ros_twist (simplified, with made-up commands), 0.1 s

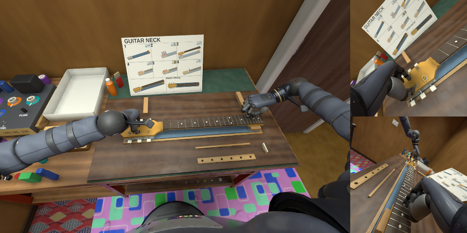R 469 -396 931, -7 34 -94, 9 94 33, 0, tips 21 44 80, 19 40 121, 6 43 75, -10 40 66, -22 39 60. L 480 95 945, 0 0 -100, -98 19 0, 10, tips 15 -29 124, 15 -64 126, 6 -44 74, -10 -40 66, -22 -39 59. Base. Head -9 54. Camera 121 -11 1493, 58 -9 -81, -16 -99 0

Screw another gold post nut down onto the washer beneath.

right_twist: {linear: {x: 0.000, y: 0.000, z: 0.000}, angular: {x: 0.00, y: 0.00, z: 0.00}}
right_gripper: {position: 0.000}
right_thumb: {thumb_x: 0.000, thumb_y: 0.000, thumb_z: 0.000}
right_index: {index_x: -0.005, index_y: 0.016, index_z: 0.008}
right_middle: {middle_x: 0.000, middle_y: 0.000, middle_z: 0.000}
right_ring: {ring_x: 0.000, ring_y: 0.000, ring_z: 0.000}
right_little: {little_x: 0.000, little_y: 0.000, little_z: 0.000}
left_twist: {linear: {x: 0.000, y: 0.000, z: 0.000}, angular: {x: 0.00, y: 0.00, z: 0.00}}
left_gripper: {position: 0.010}
left_thumb: {thumb_x: 0.000, thumb_y: 0.000, thumb_z: 0.000}
left_index: {index_x: 0.000, index_y: 0.000, index_z: 0.000}
left_middle: {middle_x: 0.000, middle_y: 0.000, middle_z: 0.000}
left_ring: {ring_x: 0.000, ring_y: 0.000, ring_z: 0.000}
left_little: {little_x: 0.000, little_y: 0.000, little_z: 0.000}
cmd_vel: {linear: {x: 0.000, y: 0.000}, angular: {z: 0.00}}
head: {pan: 0.00, tilt: 0.00}
